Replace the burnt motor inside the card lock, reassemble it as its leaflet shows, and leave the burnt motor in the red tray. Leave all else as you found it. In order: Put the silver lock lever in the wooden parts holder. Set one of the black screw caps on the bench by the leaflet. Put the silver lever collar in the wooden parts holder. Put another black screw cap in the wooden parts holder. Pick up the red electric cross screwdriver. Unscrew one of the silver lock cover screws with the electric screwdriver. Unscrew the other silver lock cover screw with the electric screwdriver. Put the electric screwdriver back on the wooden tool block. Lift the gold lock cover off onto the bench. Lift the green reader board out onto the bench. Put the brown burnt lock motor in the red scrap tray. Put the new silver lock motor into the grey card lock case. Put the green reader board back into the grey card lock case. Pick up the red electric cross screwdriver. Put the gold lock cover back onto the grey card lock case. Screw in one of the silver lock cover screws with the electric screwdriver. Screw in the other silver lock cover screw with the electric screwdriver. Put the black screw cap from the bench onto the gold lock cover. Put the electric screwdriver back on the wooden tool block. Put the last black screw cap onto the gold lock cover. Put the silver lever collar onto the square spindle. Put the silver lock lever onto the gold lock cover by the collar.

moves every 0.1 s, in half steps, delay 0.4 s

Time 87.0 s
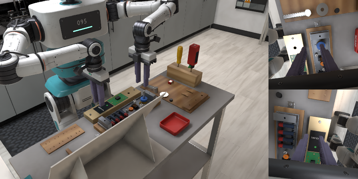C534 R455653451500600500429500570030e389584409 L505646476500600501571501429039e542571537

R462490450e449488506 L498550494
R478494470 L502534499
R489498487 L503518501
hold
R500500500
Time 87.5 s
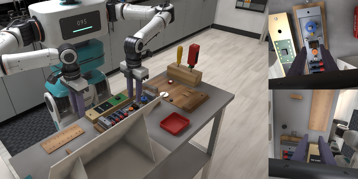C534 R439650430500600500429500570030e366582410 L499658463500600501571501429039e537578525

hold
L500502500
L500510500
L500518500
L500520500
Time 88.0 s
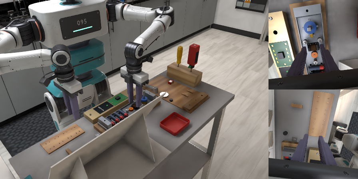C534 R437649428500600500429500570030e364582410 L499662463500600500571500429039e537580526

L500520500
L500512500
hold
hold
L500500500500500500461
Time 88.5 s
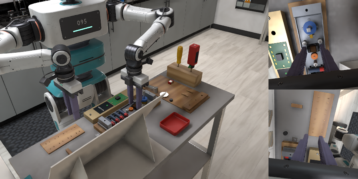C534 R437649427500600500429500570030e364582410 L499665463500600500571500429039e537582525

hold
hold
hold
hold
hold
hold
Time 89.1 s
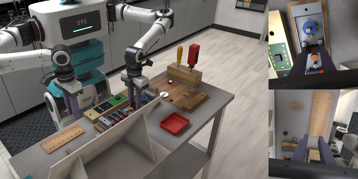C534 R437649428500600500429500570030e364582410 L499666463500600500571500429029e537582525

hold
L500488500
L500474500
L500460500
L504452499
L521456488499500498500
L542468476497500499500
L566484460495500498500
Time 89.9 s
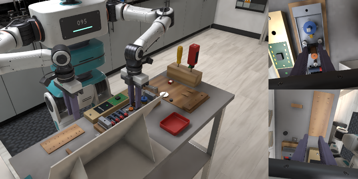C534 R437649428500600500429500570030e364582410 L499661463500600500571500429029e537580526

L587496448494500496500
L595504445493500494500
L595504445492500495500
L593504446492500495500
L591504446492500495500
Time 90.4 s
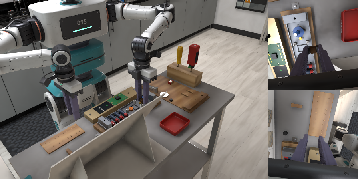C534 R437649428500600500429500570030e364582410 L513654454501600497571497429029e537577526

L584510451493500494500
L570518459494500496500
L541524474
L515526490497500497500
L501518497
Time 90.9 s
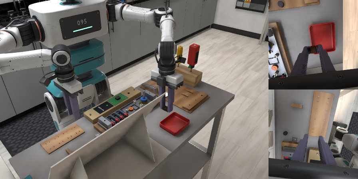C534 R437649428500600500429500570030e364582410 L537655440505600492571491430029e534581521

hold
hold
L497510499
L495522498
L496536500
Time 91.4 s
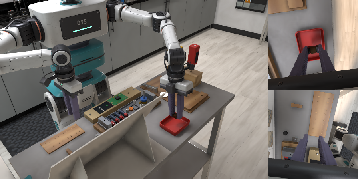C534 R437649428500600500429500570030e364582410 L543660437506599490570488430029e532584518

L498544501
L500538500
L500526500500500500514
L499512498500500500509
hold
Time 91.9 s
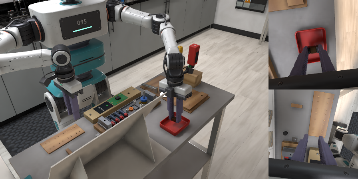C534 R437649428500600500429500570030e364582410 L542667437506599490570488430029e531587517

hold
hold
hold
hold
hold
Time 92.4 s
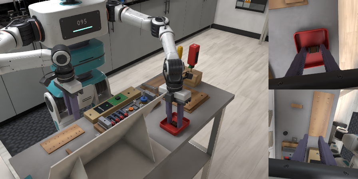C534 R437649428500600500429500570030e364582410 L542671437506599490571488430038e530589517

L500488500
L501472502
L502458510500506500500
L503454525500512500500
L504470545502522499500e532472546
L504490562504532500500
L505500569504534500500
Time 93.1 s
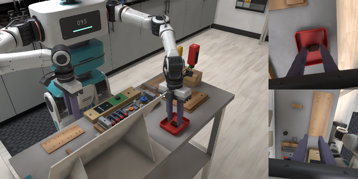C534 R437649427500600500429500570030e364582410 L542665437506599490569488429038e532586518

L505500571504536500500
L505500571504536500500
L505500571504536500500
L507500570504536500500
L507500570504534500500
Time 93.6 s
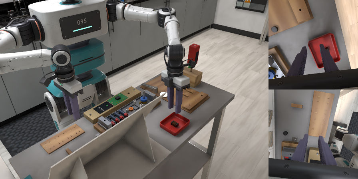C534 R437649428500600500429500570030e364582410 L544661453504599490547489412038e541582534

L505500571504534500500
L505500571504536500500
L506500573504536500500
L508500572504536500500
L507500570504536499500
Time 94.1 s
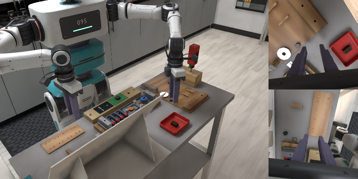C534 R437649428500600500429500570030e364582410 L545661473502600492515492401038e547581552

L507500570504534499500
L505500571504534500500
L505500571504536500500
L505500571504536500500
L507498570504534500500
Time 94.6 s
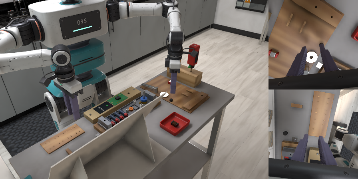C534 R437649428500600500429500570030e364581410 L547661492501600495481495402038e548581570

L507498570504534499500
L506500568504534499500
L506508560504532500500
L505516547504526500500
L502522529504514499500
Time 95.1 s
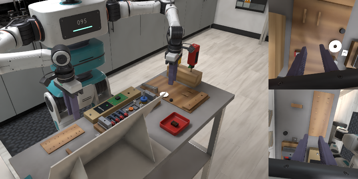C534 R437649428500600500429500570030e364581410 L549661511500600498449498414038e544581587

L500524513502504499500
L501516502
hold
hold
L500500500
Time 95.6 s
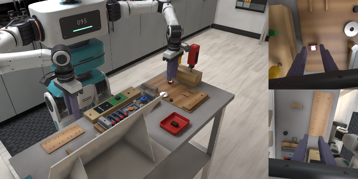C534 R437649428500600500429500570030e364581410 L550665522500600500434500425038e542582595

L500502500
L498510501500502500500
L498518501
L498520501500502500500
L499518503498502501500
L498512501
hold
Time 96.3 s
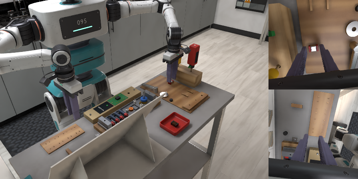C534 R437649428500600500429500570030e364581410 L550667522500600500433500425038e542583594

L500500500
L500500500500502500462
hold
hold
hold
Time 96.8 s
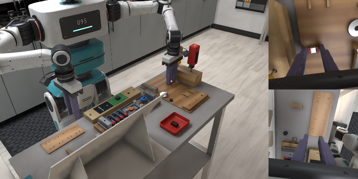C534 R437649428500600500429500570030e364581410 L549671522500600500433500426038e542584595

hold
hold
hold
hold
L500486500
